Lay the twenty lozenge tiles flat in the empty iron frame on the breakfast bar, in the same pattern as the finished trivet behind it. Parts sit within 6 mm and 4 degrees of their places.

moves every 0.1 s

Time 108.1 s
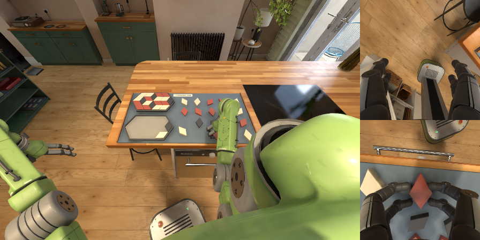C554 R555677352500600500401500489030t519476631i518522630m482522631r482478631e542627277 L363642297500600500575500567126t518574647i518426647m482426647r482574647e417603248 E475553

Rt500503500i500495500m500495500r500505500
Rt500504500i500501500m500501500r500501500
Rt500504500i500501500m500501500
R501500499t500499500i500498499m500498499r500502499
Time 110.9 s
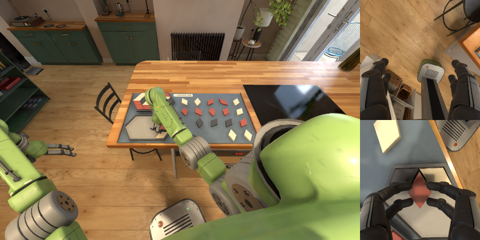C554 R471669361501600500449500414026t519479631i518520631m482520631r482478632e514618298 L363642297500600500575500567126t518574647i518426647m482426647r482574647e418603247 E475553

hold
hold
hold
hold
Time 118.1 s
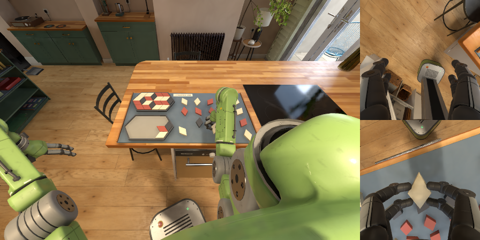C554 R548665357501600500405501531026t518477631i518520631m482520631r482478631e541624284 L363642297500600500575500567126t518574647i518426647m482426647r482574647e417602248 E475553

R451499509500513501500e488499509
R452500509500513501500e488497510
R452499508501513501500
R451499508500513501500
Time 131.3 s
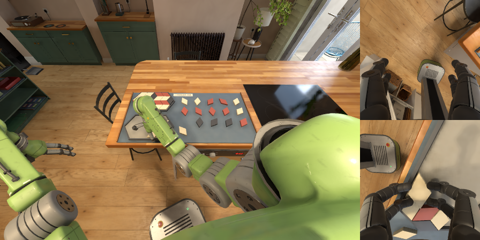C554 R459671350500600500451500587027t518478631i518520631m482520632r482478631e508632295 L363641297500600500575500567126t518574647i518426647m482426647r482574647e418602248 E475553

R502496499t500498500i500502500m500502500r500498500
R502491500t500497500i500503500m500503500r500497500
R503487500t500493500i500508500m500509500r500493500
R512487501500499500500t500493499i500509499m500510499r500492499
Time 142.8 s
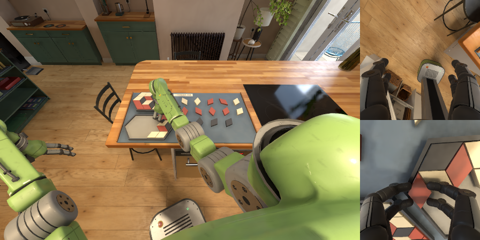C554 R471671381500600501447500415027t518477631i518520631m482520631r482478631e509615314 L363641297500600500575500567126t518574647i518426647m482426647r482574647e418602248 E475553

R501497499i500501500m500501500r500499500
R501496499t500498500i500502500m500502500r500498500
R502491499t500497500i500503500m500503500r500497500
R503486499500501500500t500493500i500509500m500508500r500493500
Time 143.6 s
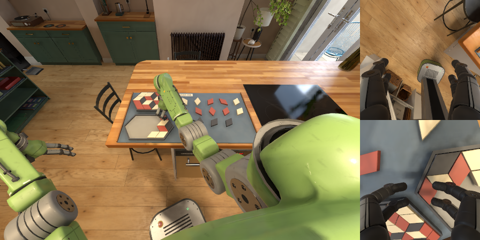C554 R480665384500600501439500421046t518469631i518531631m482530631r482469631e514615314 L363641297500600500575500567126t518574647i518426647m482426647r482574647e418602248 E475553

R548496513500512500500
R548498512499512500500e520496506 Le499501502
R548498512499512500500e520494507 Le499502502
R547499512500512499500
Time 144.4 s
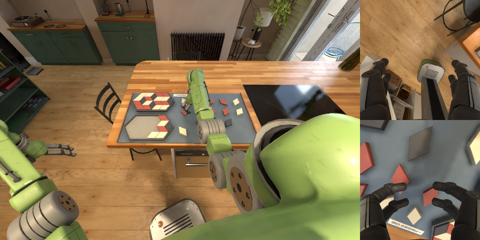C554 R521667396500600500415499448047t518468631i518531630m482531630r482469631e531615320 L363642297500600500575500567126t518574647i518426647m482426647r482574647e417604248 E475553

R534512508500510500500
R522511505501507500500
R511507502
R504503500
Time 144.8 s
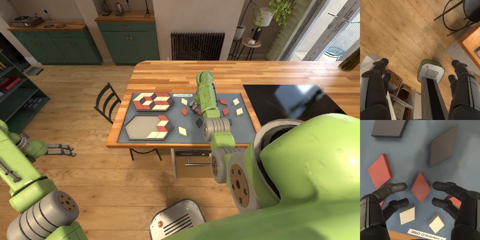C554 R532672399499600500410499457047t518468631i518531630m482531630r482469631e536616321 L363642297500600500575500567126t518574647i518426647m482426647r482574647e417604248 E475553

R501500498
R500499498500501500500
hold
hold
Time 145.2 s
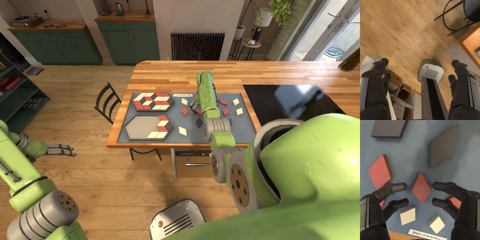C554 R532672399500600500409500458047t518468631i518531630m482531630r482469631e536616322 L363642297500600500575500567126t518574647i518426647m482426647r482574647e417604248 E475553

hold
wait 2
R499499499
hold
hold
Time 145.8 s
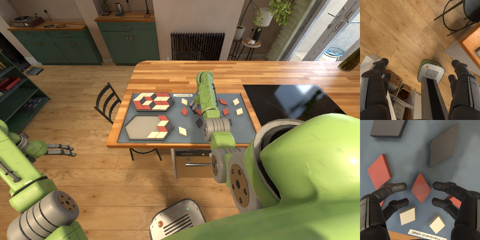C554 R532672399500600500409500458047t518468631i518531630m482531630r482469631e536616322 L363642297500600500575500567126t518574647i518426647m482426647r482574647e417604248 E475553

hold
R499507499500498500500t500504500i500495500m500495500r500505499
R498515500500496500500
R498511500t500504500r500505500
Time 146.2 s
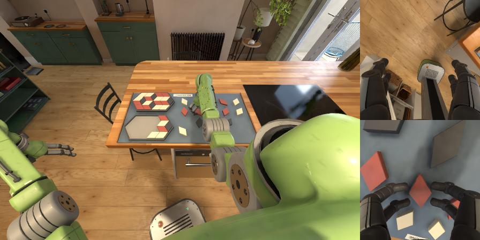C554 R531676399500600499411499455040t518472631i518527630m482527630r482473630e536616322 L363642297500600500575500567126t518574647i518426647m482426647r482574647e417604248 E475553

R499503500t500505500i500495500m500495500r500505500
Ri500495500m500495500r500505500
Ri500495500m500495500r500505500
Rt500502500i500495500m500495500r500505500
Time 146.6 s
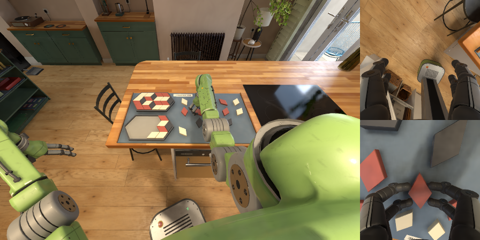C554 R531677399500600500411499455030t518476631i518522630m482522630r482478630e535616322 L363642297500600500575500567126t518574647i518426647m482426647r482574647e417604248 E475553

Rt500503500i500495500m500495500r500505500
Rt500503500i500495500m500495500r500505500
Rt500504500i500501500m500501500r500500499
Rt500500499i500498499m500498499r500503498
R501499499t500502498i500494497m500494497r500506497
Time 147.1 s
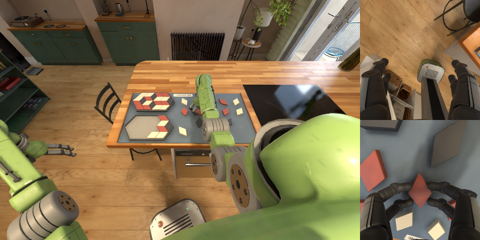C554 R531677399500600500411500455027t518478631i518521631m482521631r482479631e535616322 L363642297500600500575500567126t518574647i518426647m482426647r482574647e417604248 E475553

R501497499t500503497i500491496m500491496r500508496
R500494499
R500489499
R498485498500499500500r500509496
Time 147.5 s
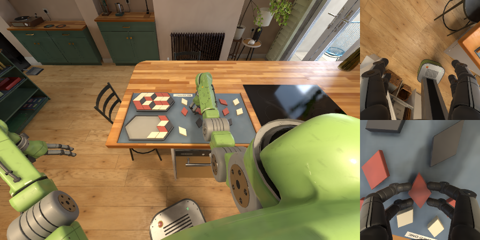C554 R531674399500600500411500455027t518478630i518521631m482521631r482478631e535616322 L363642297500600500575500567126t518574647i518426647m482426647r482574647e417604248 E475553

R490481493500497500500
R478481487500494500500t500504498m500491496r500510496
R465484480500492500500t500505498i500491496
R456488475500490500500
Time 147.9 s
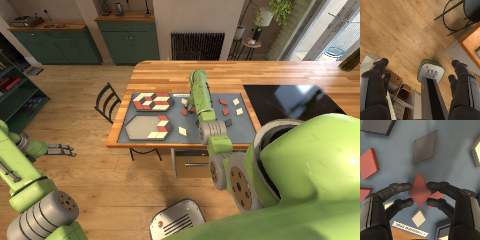C554 R519667393500600500416500446027t518478630i518521631m482521631r482479631e531616318 L363642297500600500575500567126t518574647i518426647m482426647r482574647e417604248 E475553

R452492473500489500500
R451495473500490500500
R452497474499490500500
R453499474499489500500
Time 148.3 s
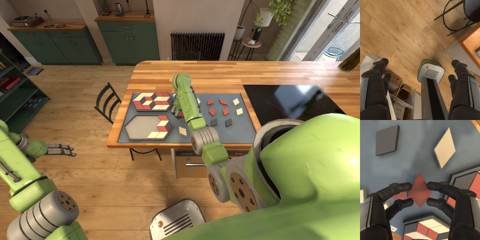C554 R498665382500600500425500434027t518478630i518521631m482521631r482479631e523619311 L363642297500600500575500567126t518574647i518426647m482426647r482574647e417604248 E475553

R453499474499489500500
R453500474500490501500
R452500474500490501500
R453501473500490501500
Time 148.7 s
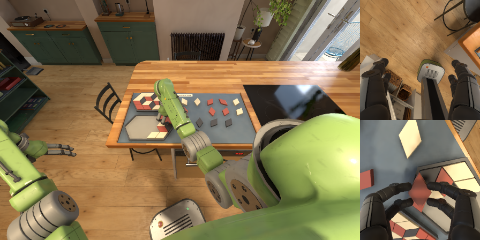C554 R477665371500600500437501423027t518478630i518521631m482521631r482479631e515620305 L363642297500600500575500567126t518574647i518426647m482426647r482574647e417604248 E475553

R453503473500490500500
R455505475499490500500
R466506481499491501500
R478505488500494501500
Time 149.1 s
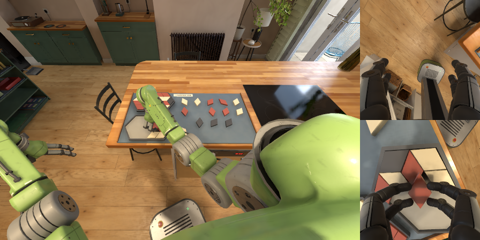C554 R460668362501600500448500415027t518478630i518521631m482521631r482479631e507620302 L363642297500600500575500567126t518574647i518426647m482426647r482574647e418604248 E475553

R490503493500497501500
R498500497
R501499499
hold
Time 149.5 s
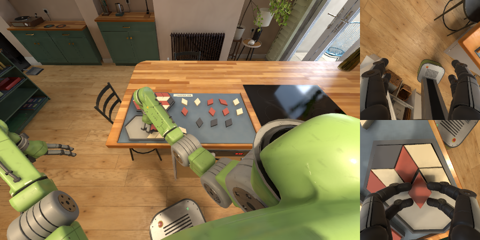C554 R458669361500600500449500414027t518478630i518521631m482521631r482479631e506620302 L363642297500600500575500567126t518574647i518426647m482426647r482574647e417604248 E475553

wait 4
R502499500
hold
R502499499
hold
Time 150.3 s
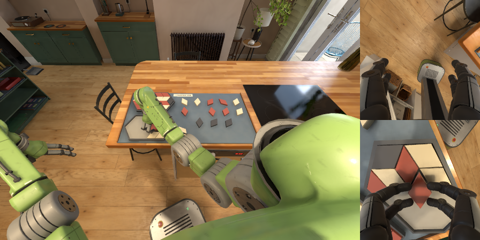C554 R458669361500600500449500414027t518478630i518521631m482521631r482479631e506620302 L363642297500600500575500567126t518574647i518426647m482426647r482574647e417604248 E475553

hold
R501503499
R501506499501500500500
R501507499
R502506499m500490495
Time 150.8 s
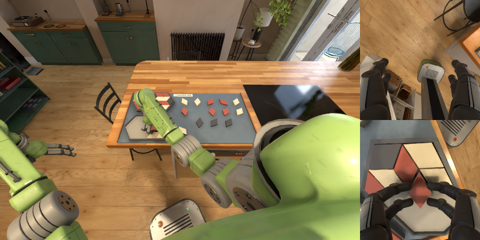C554 R458671361500600500449500414027t518478630i518521631m482521631r482479631e506622301 L363642297500600500575500567126t518574647i518426647m482426647r482574647e417604248 E475553

R504504498
R505502498
R504501498
hold
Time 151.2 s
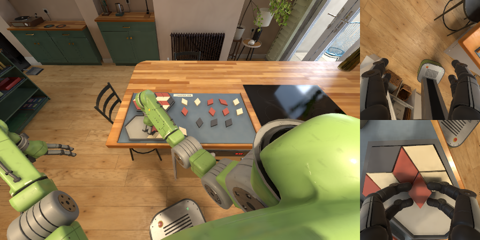C554 R459672360500600501449501414027t518478630i518521631m482521631r482478631e507623300 L363642297500600500575500567126t518574647i518426647m482426647r482574647e417604248 E475553

R501499499
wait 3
Rt500502499i500495498m500495498r500505498
R501498499t500501500i500499500m500499500r500501500
Rt500499500i500501500m500501500r500499500
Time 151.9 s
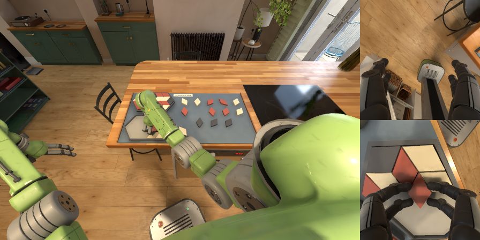C554 R459672360500600501449501414027t518478631i518520631m482521631r482478631e507623300 L363642297500600500575500567126t518574647i518426647m482426647r482574647e417604248 E475553

R501497499t500498500i500502500m500502500r500498500
R502491499t500497500i500503500m500503500r500497500
R503486500500501500500t500493500i500508500m500507500r500493500
R511486501500505500500t500492501i500509500m500509500r500492500
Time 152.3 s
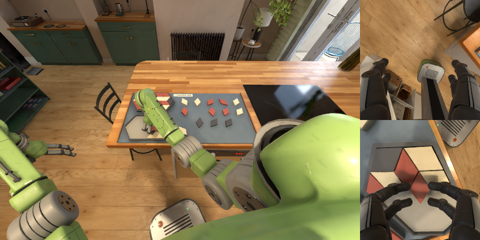C554 R459669360500600501449501414033t518474631i518524631m482524631r482475631e507621300 L363642297500600500575500567126t518574647i518426647m482426647r482574647e417604248 E475553

R521489503500510500500t500494501
R532492505499515500500t500498500
R540495507499518500500
R543497508500519500500
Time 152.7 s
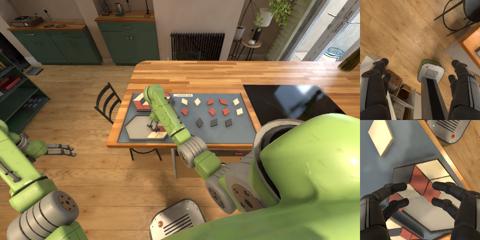C554 R471665362500600500432500427046t518469631i518531631m482531631r482469631e513622300 L363642297500600500575500567126t518574647i518426647m482426647r482574647e418604248 E475553

R543498508500519500500
R543498508500518500500
R543499507500518500500
R543500507500519499500
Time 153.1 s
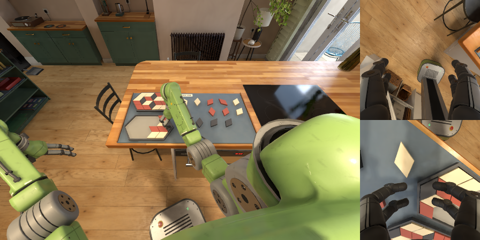C554 R490665366499600501414500448046t518469631i518531631m482531631r482469631e521625299 L363642297500600500575500567126t518574647i518426647m482426647r482574647e417604248 E475553

R542500507499519499500
R542500508499519499500
R542500508500518500500
R543502507500518500500
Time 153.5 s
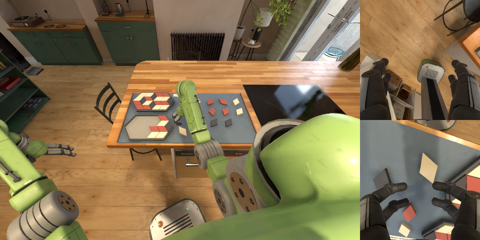C554 R508665370499600500403499474046t518469631i518531631m482531631r482469631e528626299 L363642297500600500575500567126t518574647i518426647m482426647r482574647e417604248 E475553

R543504507500519499500
R542507507500519499500
R541511507500518500500
R531513505500514500500
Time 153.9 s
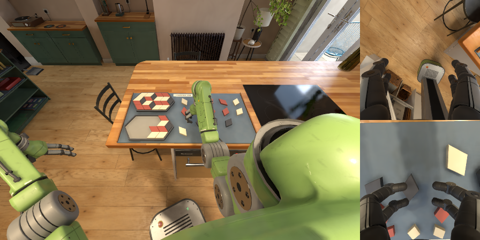C554 R526669373499600500400499503046t518469631i518531631m482531631r482469631e535628300 L363642297500600500575500567126t518574647i518426647m482426647r482574647e417604248 E475553

R520511503500510499500
R510507501500506499500
R504503500
R501500499501501500500
